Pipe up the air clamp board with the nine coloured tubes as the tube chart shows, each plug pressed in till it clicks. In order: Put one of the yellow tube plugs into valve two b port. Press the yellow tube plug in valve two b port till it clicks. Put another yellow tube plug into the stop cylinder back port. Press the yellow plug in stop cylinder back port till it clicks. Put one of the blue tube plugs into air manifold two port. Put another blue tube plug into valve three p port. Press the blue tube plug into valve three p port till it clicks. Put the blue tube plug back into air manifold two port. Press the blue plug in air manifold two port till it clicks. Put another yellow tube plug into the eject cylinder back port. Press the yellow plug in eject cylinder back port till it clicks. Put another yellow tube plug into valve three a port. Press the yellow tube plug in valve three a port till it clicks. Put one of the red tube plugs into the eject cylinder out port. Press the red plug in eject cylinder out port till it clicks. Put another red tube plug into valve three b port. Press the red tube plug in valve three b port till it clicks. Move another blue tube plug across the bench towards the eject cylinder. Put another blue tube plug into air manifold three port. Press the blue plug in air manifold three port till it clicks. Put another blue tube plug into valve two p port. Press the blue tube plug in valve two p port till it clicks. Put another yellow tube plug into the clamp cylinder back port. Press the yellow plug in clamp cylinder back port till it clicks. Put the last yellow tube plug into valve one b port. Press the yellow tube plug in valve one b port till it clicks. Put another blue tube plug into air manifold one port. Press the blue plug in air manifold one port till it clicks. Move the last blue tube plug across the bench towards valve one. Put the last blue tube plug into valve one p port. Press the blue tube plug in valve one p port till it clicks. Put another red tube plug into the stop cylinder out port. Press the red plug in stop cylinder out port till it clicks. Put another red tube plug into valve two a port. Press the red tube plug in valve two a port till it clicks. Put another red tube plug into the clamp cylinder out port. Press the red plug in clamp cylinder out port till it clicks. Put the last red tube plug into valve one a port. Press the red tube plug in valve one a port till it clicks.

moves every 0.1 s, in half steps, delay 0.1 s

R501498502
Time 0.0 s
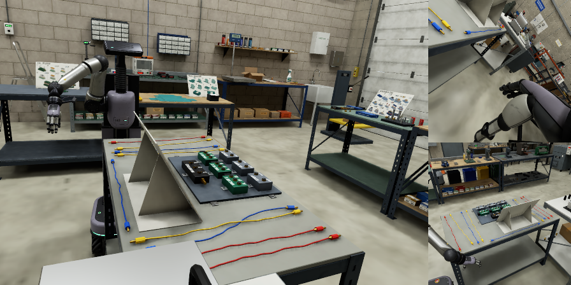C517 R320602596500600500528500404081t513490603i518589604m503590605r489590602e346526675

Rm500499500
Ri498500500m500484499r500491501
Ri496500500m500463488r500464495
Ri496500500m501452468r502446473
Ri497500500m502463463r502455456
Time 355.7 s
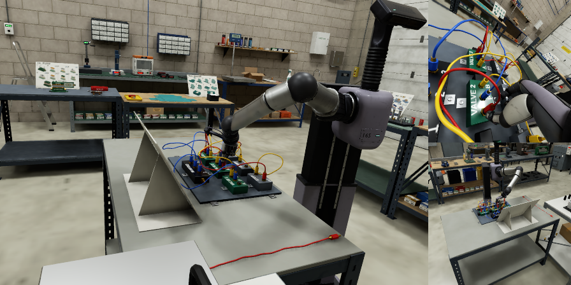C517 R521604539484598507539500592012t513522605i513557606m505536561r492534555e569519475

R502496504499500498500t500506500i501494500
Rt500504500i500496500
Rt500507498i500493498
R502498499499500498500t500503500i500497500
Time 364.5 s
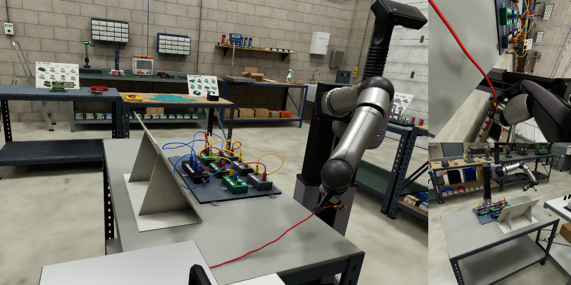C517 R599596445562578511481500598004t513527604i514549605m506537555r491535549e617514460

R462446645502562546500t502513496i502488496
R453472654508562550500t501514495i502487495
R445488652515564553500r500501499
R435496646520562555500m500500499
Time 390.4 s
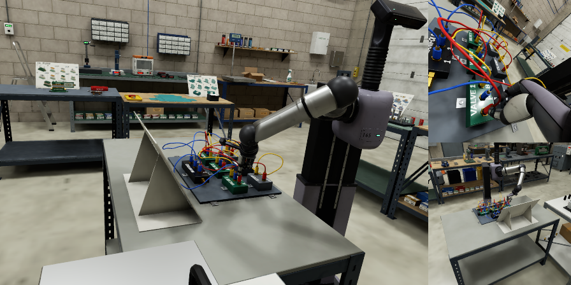C517 R535604506484599506538500592002t513529604i513551605m506536562r492534555e593519462

R500504500t500501500i500497499m499500500r500500501
R503512501t501508498i502490497m500500499r500500499
R503522501t502515494i503484493m500500497r500500498
R503532501t502519492i504481491
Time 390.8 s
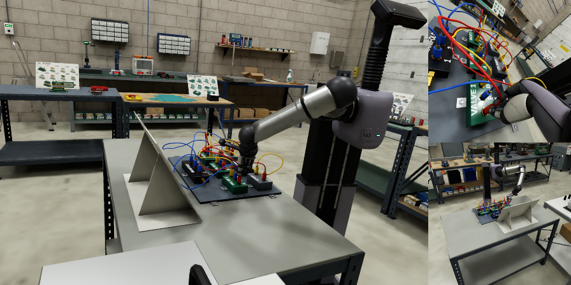C517 R535604506485599506539500592000t513531604i514546604m505536562r492534555e593519462

R502536499t502520491i503481491m500500497r500500498
R498536496m500500497r500500498
Rr500500498
R498528496t501519492m500500497r500500498
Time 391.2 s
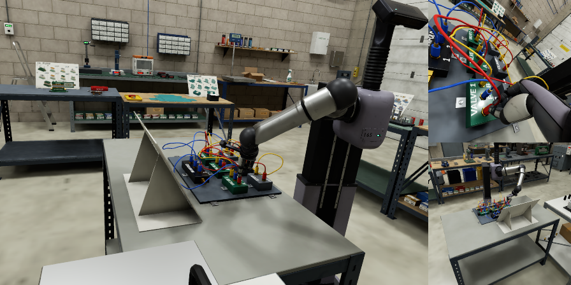C517 R535606507484599507539500592000t514532603i515545604m505536558r492534552e592521462

R496516497
R496502497m500500497r500500498
R496500497
hold
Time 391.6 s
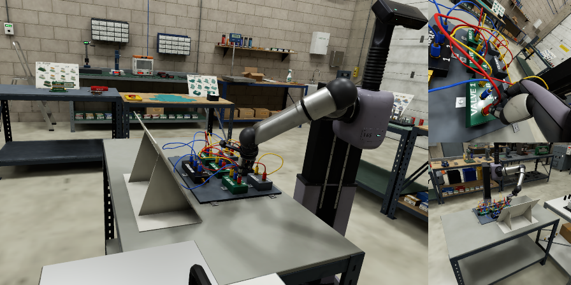C517 R535606506485599507539500592000t514531603i515546604m505536555r492534550e592521462

R499500498m500501499r500501498
Rm500501499
hold
Rm500501499r500501499
R500500500t501516493i502484492m500501500r500501500
R501498502t500506497i501494497m500500503r500500503
R501498502499500498500t499495500i499506500m500498507r500499507
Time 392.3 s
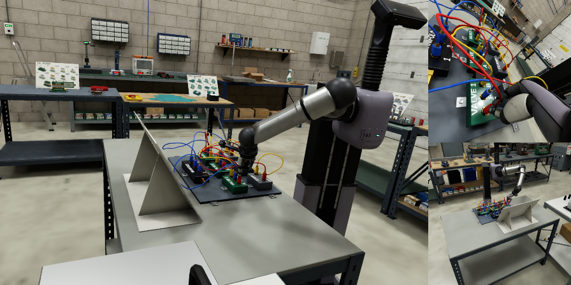C517 R535605506485599507539500592000t514532603i516546604m505538553r492535548e592520462

Rt499491501i497510501m500499506r500499507
R508488498t499490501i497511501m500500505
R523472492t499493501i498507501m500500502
R534444487497500495500t500497500i499502500m500500502
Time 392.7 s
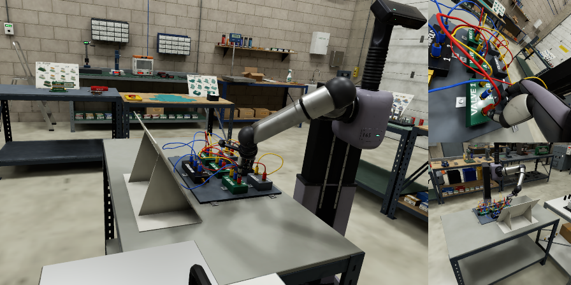C517 R535605506486599506539500592010t513523604i513556605m505537560r492534555e592520462

R540412486492500481500m500500502
R530384489486500465500
R513364495477500449500
R501362502476500447500
